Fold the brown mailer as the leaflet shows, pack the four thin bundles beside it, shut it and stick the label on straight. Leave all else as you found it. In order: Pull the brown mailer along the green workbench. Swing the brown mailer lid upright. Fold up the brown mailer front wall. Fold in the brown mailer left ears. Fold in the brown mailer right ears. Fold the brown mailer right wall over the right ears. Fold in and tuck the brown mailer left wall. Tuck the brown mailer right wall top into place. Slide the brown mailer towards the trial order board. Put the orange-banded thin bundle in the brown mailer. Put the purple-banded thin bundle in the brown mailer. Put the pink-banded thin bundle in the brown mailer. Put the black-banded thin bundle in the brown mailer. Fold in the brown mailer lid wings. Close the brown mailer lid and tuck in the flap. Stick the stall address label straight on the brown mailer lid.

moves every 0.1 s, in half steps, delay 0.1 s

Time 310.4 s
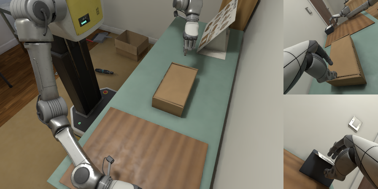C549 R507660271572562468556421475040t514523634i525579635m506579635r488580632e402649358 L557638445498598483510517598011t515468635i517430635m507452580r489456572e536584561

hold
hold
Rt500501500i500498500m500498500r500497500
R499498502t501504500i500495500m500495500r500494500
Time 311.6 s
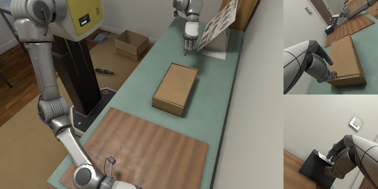C549 R508660271572562468556421475020t515530634i525566635m506566635r489564632e404649357 L557638445498598483510517598011t515468635i517430635m507452580r489456572e536584561

Rt501504501i500495500m500495500r500494500
Rt501504500i500495500m500495500r500494500
Rt501506500i500494500m500500499
Rt501506500i500499500m500501500
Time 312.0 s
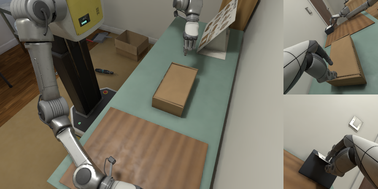C549 R508659271572562467556421475011t516534634i525561636m506562636r489558632e404649357 L557638445498598483510517598011t515468635i517430635m507452580r489456572e536584561

Rt501505500
Rt501506500m500501500
Rt501508498i499492498m500498499r500497499
Rt500507498r500496498
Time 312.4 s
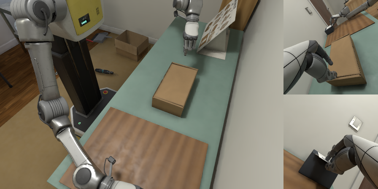C549 R508659271572562467556421475007t517539635i525561636m506563635r488558632e404649357 L557638445498598483510517598011t515468635i517430635m507452580r489456572e536584561

Rt500508497i498489497m500496499
Rt500508497r500495498
Rt500509497i498489496m500497499
Rt500510497
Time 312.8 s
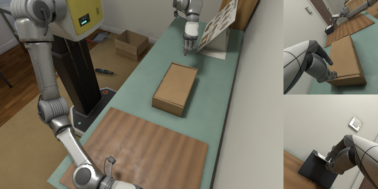C549 R508659271572561467556421475003t517541634i525559636m507560635r488557632e404649357 L557638445498598483510517598011t515468635i517430635m507452580r489456572e536584561

Rt500511496i498489496m500497499
R500498500t500512496i498488496
R504482499t500513495i497488495r501495498
R509464497t500512496i497487495m500497499
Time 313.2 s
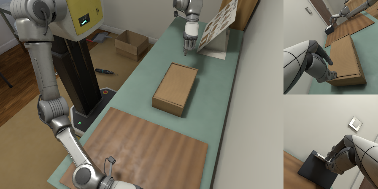C549 R508658270572561467556421475000t517543633i526558636m507559634r488556632e404649357 L557638445498598483510517598011t515468635i517430635m507452580r489456572e536584561

R514454494t500512496
R516448495t500513495m500498499
R514450494t499514495i498489495m499497498
R514450494t499514495i497488495
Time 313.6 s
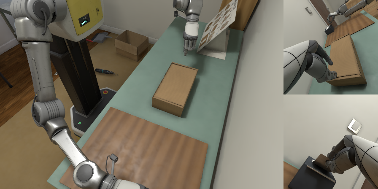C549 R512649269571562468557422475000t518545633i525556635m507558634r489552630e402645352 L557638445498598483510517598011t515468635i517430635m507452580r489456572e536584561

R510448495501500498500t499516494i497487495m499495498
R507448498t499517493i497487494m500494497
R501450503t499518492i497485493
R494450505t499519492m500493497
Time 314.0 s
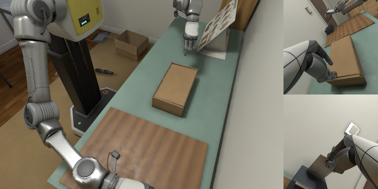C549 R514638268572562468556421474000t518545633i525555635m506558634r489552630e400639345 L557638445498598483510517598011t515468635i517430635m507452580r489456572e536584562

R490448505t499520491i497485493
R491454514t499521491i497484493r500499500
R503472551t499522490m500492496
R513488586t499523489i496483492
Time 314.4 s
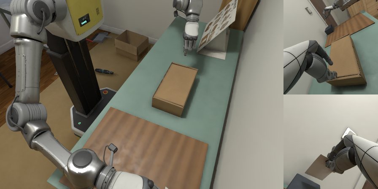C549 R513629270572562467556421474000t518545633i521556635m506557634r489551630e393632338 L557638445498598483510517598011t515468635i517430635m507452580r489456572e536584562

R516494602t499524489i501479491r500499499
R517496604t499525488i499479490r500499499e465418451
R516498602t499526488i494484492m498490495e486424458
R515498599t499527487e504454474
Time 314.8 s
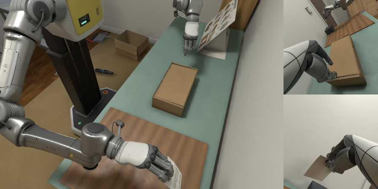C549 R517628292572561467556421475000t518545633i526554635m507558635r489550629e382618330 L557638445498598483510517598011t515468635i517430635m507452580r489456572e536584562

R517500600500500500500t499528486i495482491m499489494e515478486
R516500602t499528486i495480490
R516496602t499529485i495478489
R514498601t499530485m499489494e534516505
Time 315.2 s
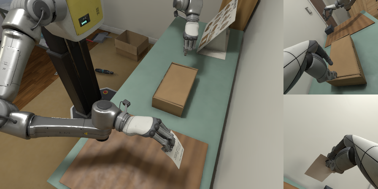C549 R521628314572561467556421474000t518546633i525555636m507557634r489550629e383612326 L558638445498598483510517598011t515468635i517430635m507452580r489456572e536584561

R517498600500500500500t499531484e540522506
R517498600t500532483m498488493r500499500e544530512
R517496600t500533483i494478489m498487493e549536518
R517496600t500533482e553540523
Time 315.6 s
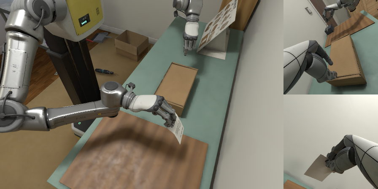C549 R525628335572561467555421474000t518546633i526555636m507558634r489550629e391617328 L557638445498598483510517598011t515468635i517430635m507452580r489456572e536584561

R517498600t500534481i494477488m498487492r500499500e558544529
R517500600500502500500t500533482e561546534
R517502598t500533482e565548541
R519502598t499533482i494476487r500499499e563548545
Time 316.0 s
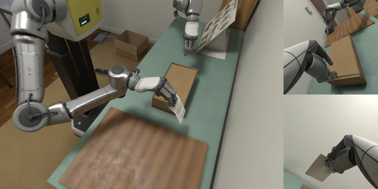C549 R529628357571561466555421473000t518546633i525555636m504557634r489548629e403627334 L558638445498598483510517598011t515468635i517430635m507452580r489456572e536584561

R520508596t499533482m502487493e564546550
R522508597t499533482e564542556 L501498492499502502500t501497500i500502500
R522510597t499533482i494477488e565540560 L509504459498504506500t501494500i500505500
R522512595t498533482e562536564 L517510428497508510500
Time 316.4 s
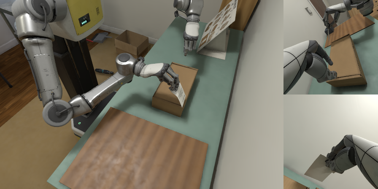C549 R534630379571561466555421473000t518546633i526555636m508557634r489548628e417637345 L558638444497598482510518598009t516467635i517431635m507452580r489456572e536584561

R524518589t498533482e557534564 L519512414496510511500t501494500i500505500
R526524584t498533482i494477488e549528564 L520510412494510511500t501495500i501505500
R526538577t498533482e540524561 L519510414494510511500t501495500i501505500
R519546565t498533482m497486492e526520550 L516508423495508509500t501495500i501505500
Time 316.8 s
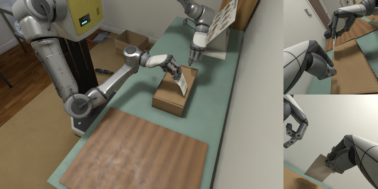C549 R541635398571561466555421473000t518546633i525555636m509557634r489548628e429645360 L562641425486597480516522596000t517460635i517437636m507452580r489456572e542590542

R500540540t498533483 L508506456498504506500t501495500i500505500
R479532519t498533483i494478489 L500498485i500505500
R471528512t498533483 Lt501493498i501507498m500501499r500500499
R474528511t498533483 Lt502479492i504521491m500501497r500500497
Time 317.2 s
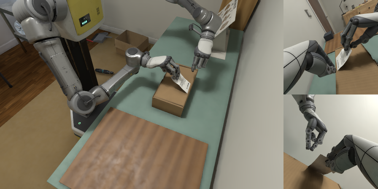C549 R540644406571561466555421473000t518546633i525555636m510557634r489548628e431649368 L564643416481596479518524595000t517456635i517442636m507452580r489456572e544593530

R479530508t498532482i494477488m496486491 Lt503479492m500500496
R481534507t498532483 Lt502485495i503514495m500500496r500500497
R483536507t498532483e487506500 Lt501496498i501504499m500500497r500500497
R483532507t498532483 Lt501497498i501503499m500500497r500500497
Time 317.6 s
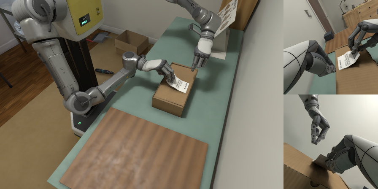C549 R536650408571561466555421473000t518546633i525555636m504557634r489548628e426651369 L564643417482596479518524595000t518454635i518443636m507453576r489456568e544593530

R489518503t498532483 L497498501t501498499m500500497r500500497
Rt497532483m503486492 Lt501496498r500499498
Rt497532483
Rt497532483 Lr500499500
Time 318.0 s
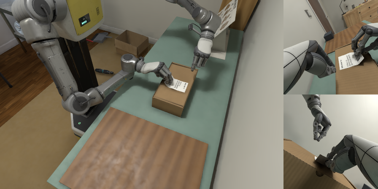C549 R534655409571561466555421474000t518546633i526555636m503557633r489548629e424652369 L564643417482596479518524595000t518455634i519443636m507453573r489456565e544593530

R500498500t496532483m502485491 L495500496t501496499m500500501
R499498502500502500500t495528486i494479490m502486492 L485510483
R499498504500504500500t493520491i495484493m501488494r499500500 L474520471t501496499
R499498504500504500500t493520491m499489494 L469526465
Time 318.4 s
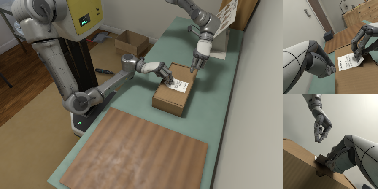C549 R534655409571561465555421473000t518546633i525555636m507557633r489548629e424652370 L562644414481596479518524595000t518455634i519443636m507453573r489455565e544594529

R499498502500504500500t493521490i497481491 L472522468
Rt493524489i501476488r500500501 L483512480i500503499
R498498499500502500500t494526488
Rt494528487i497481491r501498500
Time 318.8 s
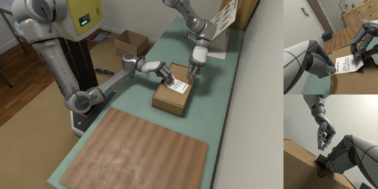C549 R534655410570561463555421472000t518544633i525554635m506555633r488550630e425653372 L558649409482596479518524595000t518455634i518443636m507453573r489455565e543597524

Rt494529486i496484492m499490494r501496498 Lt501497498
Rt494530486i496483492 L497498501
Rt495530486i497480491m500489494
R500500500t496534483i496478489m501488493
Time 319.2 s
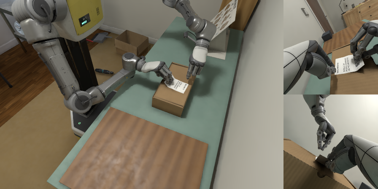C549 R534655410570562463555421472000t518544633i524554636m504555633r489549630e425653372 L558648409482596479518524595000t518456633i518443636m507453573r489455565e543597524

Rt496534482r500496498
Rt496535482
R500500500t496535482i495479489
Rt496535482
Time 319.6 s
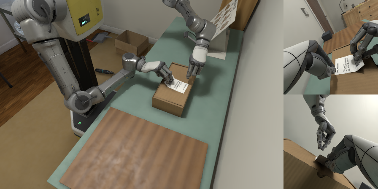C549 R534655410570561463555421472000t518544633i525554636m506555633r489549630e425653372 L558648409482596479518524595000t518456633i518443636m507453573r489455565e543597524

Rt496535482i495480490
Rt496534482r500495497
R498500499500498500500t496534482
R499500497500496500500t496534482
Rt496534482
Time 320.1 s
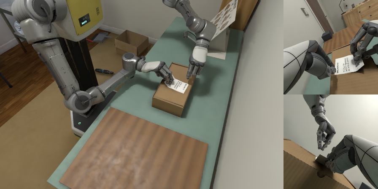C549 R534655410570562464555421472000t518544633i525554636m506555633r489549629e425653372 L558648409482596479518524595000t518456633i518443636m507453573r489455565e543598524

R499500497500498500500t496534482
Rt496534482 Lt501496499
Rt496534482r500497498
Rt496534482
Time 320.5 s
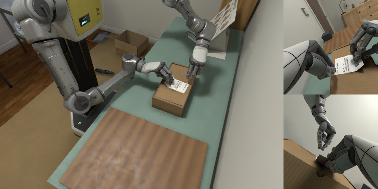C549 R535655409570562465555421473000t518544633i525554636m506555633r489548629e425653370 L558649409482596479518524595000t518456633i518443636m507453573r489455565e543598524

Rt496534482
R496500499503498499500t496534482
R496500499503496499500t496534482
R497500497500494500500t496534482
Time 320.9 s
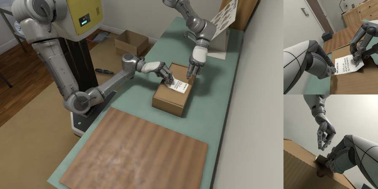C549 R535655409571561465555421473000t518544633i525554636m506555633r488548629e424653370 L558648409482596479518524595000t518456633i518443636m507453573r489455565e543597524

R499500497500494500500t496534482
R499500497500496500500t496534482
Rt496534482
Rt496534482
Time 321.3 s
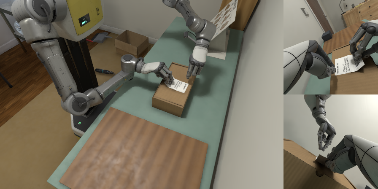C549 R534655409572561468556421476000t518544633i525554636m506555633r488548628e424652368 L558648409482596479518524595000t518456633i518443636m507453573r489455565e543598524

Rt496534482
Rt496534482
Rt496534482 L485512483
Rt496534482 L467530458e496516465
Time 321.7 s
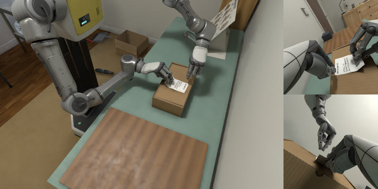C549 R534655409572561468556421476000t518544633i525554636m506555633r488548628e424652368 L558649409482596479518524595000t518456633i518443636m507453573r489455565e543598524

Rt496534482 L467536460e494520465
Rt496534482 L481526479e493518481
Rt496534482 L495520496498498499500e496512492
Rt496534482 L499516502
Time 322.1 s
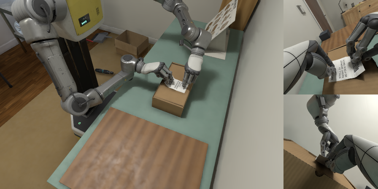C549 R534655409572561468556421476000t518545633i525554636m506555633r488548628e424651368 L553656402482596479518524595000t518456633i518443636m507453573r489455565e542601519

Rt496534482 L499516502
Rt496534482 L498520499t502489496i502511496r500500501
Rt495534482 L496522499t505475488i505527486
Rt495534482 Lt508464478i509539474m500499498r500500499
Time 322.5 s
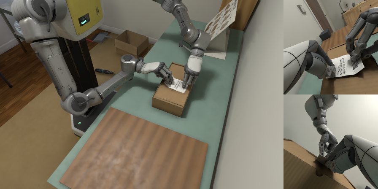C549 R534655409572561468556421476000t518544633i525555636m506555633r488547628e424651368 L553657403482596478517525595000t518453632i518442636m507453573r489455565e542602519

Rt495534482 L497520497m500500497r500499497
Rt495534482 Li509538475m500500497
Rt495534482 Lt507465479i509539475m500500497r500499497
Rt495534482
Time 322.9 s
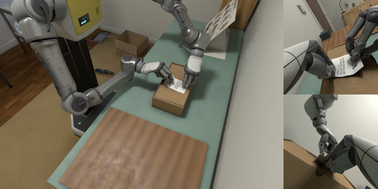C549 R534655409572561468556421476000t518545633i525555636m506555633r488547628e424651368 L553658403482596478517525595000t519451631i518443635m507453571r489454563e542603519

Rt498532483i495480490m499489493 Lt508465480i509540475m500499498r500499498
R501498498t497516494i498490496m500494497r500498499
R503496497500502500500t500499500i501500500m501500500r500501500 Lt508464480
R505492497500504500500i500501500m503501500 Li509542474
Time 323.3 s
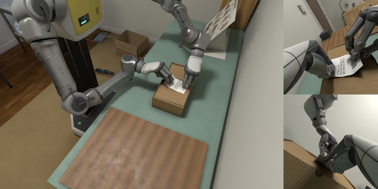C549 R534654409572561468556421476000t518544633i525555636m504555633r488548628e424651368 L553658402482596478517525595000t519449632i518442636m507451568r489453560e542603519

R505492497500504500500m501501500r500501500
R508492496504504508500t500500499i499501500m500501500r500501500
R508492494510502520500t500499500i500501500m500502500r500502500e518496504 Lt505465479i510544473
R508492494514500528500t499495500i500506499m500506500r500507501e520492502 Lt505465479
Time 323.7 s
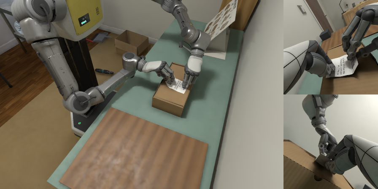C549 R536653408568565467559424472000t517542633i525557636m506557633r488549628e425652370 L553658402482596478517525595000t519448632i517440636m507451568r489453560e542603519

R508492496514500530500t498489500i500511499m500511501r500513501e522494505 Lt505465479
R508494496514500530500t498488501m500509502r500510501 Lt505465479
R506496494514500530500t498490501r500512502 Lt505465479
R506496494514500530500t499493501r500508502 Lt505466479
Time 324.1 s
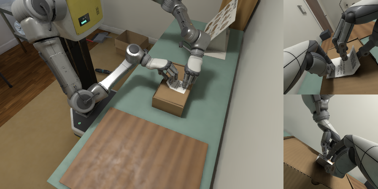C549 R537653408552582476574443465018t516532634i525567635m506567635r488561629e430651371 L553658403482596478517525595000t519448632i517440636m507451568r489453560e542603519

R506496494514500530500 Lt504466479
R505496491514500530500e538484506 Lt504466479
R504496493514500530500t500499500e539482504 Lt504466479
R497496497510500522500t500500501 Lt504466479
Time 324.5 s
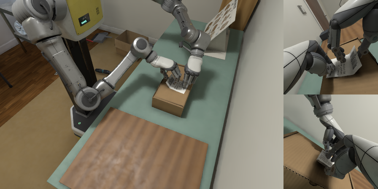C549 R538653408532594485585465460023t515529634i525568635m506567635r488568631e437648372 L553658402482596478517525595000t519447632i517440636m507451568r489453560e542603519

R484496503t500501500 Lt504466479
R477494507 Lt504466479
R476492509500500500500t500499500 Lt504466479
R479496508t500502500 Lt504466479
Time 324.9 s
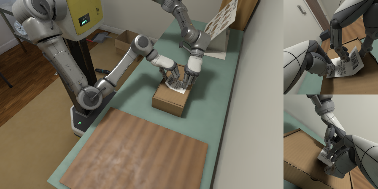C549 R535653409525596488587472459022t515530634i525568635m506567635r488568631e439648373 L553658402482596477517526595000t519447632i517440636m507451568r489453560e542603519

R479500508t501503500 Lt504466479
R484502505 Lt504466479
Rt500502500 Lt504466479
Lt504466479
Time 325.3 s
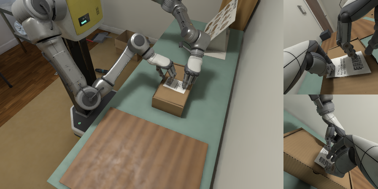C549 R531653411525596488587472459019t516533634i525568635m506567635r488568631e437649374 L553658402482596477517526595000t519447632i517440636m507451568r489453560e542603519

Lt504466479
Lt504466479
Lt504466479
Lt504466479
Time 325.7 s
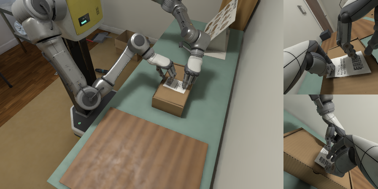C549 R531653411525596488587472459018t516534634i525568635m506567635r488568631e437649374 L553658402482596477517526595000t519447632i517440636m507451568r489453560e542603519

R501500498 Lt504466479
Lt504466479
Lt504466479
Lt504466479
Lt504466479
Lt504466479
L496518499504496501500t504466479
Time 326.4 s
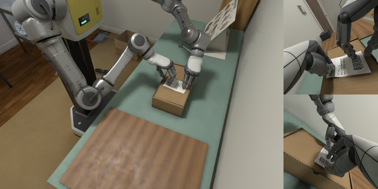C549 R532653411525596488587472459018t516534634i525568635m506567635r488568631e437649374 L553658402482596477517526595000t519447632i517440636m507451568r489453560e542603519

L494518500504492501500t504466479
L496518501502490501500t504466479
L496518501502490501500t504466479
Lt504466479
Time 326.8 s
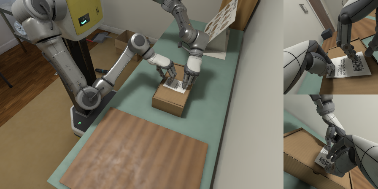C549 R532653411525596488587472459018t516534634i525568635m506567635r488568631e437649374 L553658402483596477512525596000t519447632i517440636m507451568r489453560e542603520

Lt504466479
Lt504466479
Lt504466479
R492498498t500497500i500502500m500503500r500503500 Lt504466479
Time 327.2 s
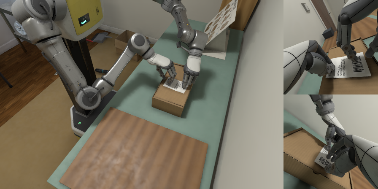C549 R531653411525596488587472459018t516534634i525568635m506567635r488568631e437649374 L553658402484596476510526596000t519447632i517440636m507451568r489453560e542603521

R472484495500496500500t499494500i500506500m500506500r500507500 Lt504466479
R454470487499488502500t499491500i500509500m500509500r500510500 L494514500t504466479
R453466464501482504500t498490500i500510500m500511500r500511500e468484444 L489502501502506501500t504466479
R460466441501476504500t498489499i500511500m500511500r500511500e460472422 L483492501502512501500t504466479
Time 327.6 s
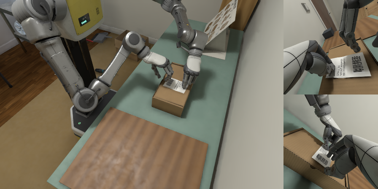C549 R525649409525596490590473465032t515527634i525575635m506575635r488576631e434650372 L553658402484596476510525596000t519447632i517439636m507451568r489453560e542603521

R465464426501472504500t498489499i500511500m500511500r500511500e451462409 L475486505502512501500t504466479
R465464418502470507500t498489500i500511500m500511500r500511500 L469484511t504466479m500500499
R468462416502470507500t498489500i500511500m500511500r500511500 L465490518t504466479
R470462417501470504500t498489500i500511500m500511500r500511500 L467500519t504466479
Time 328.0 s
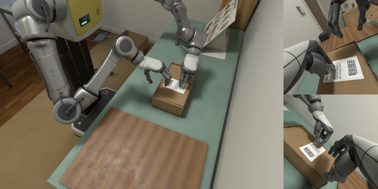C549 R517641392522597495596477485060t512513634i525589635m506589635r488590631e423642353 L548656404482596478517525595000t519447632i517439636m507451568r489453560e542601522

R472464418501470504500t498489500i500511500m500511500r500511500 L479514512t504466479
R472466418501470504500t498489500i500511500m500511500r500511500 L492524504t504466479
R472466416501470504500t498489500i500510500m500511500r500510500 L497516501500502500500t504466479
R474468423503474505500t498489499i500510499m500511500r500510500 L494506505t507470482i509541477m500499499r500499499
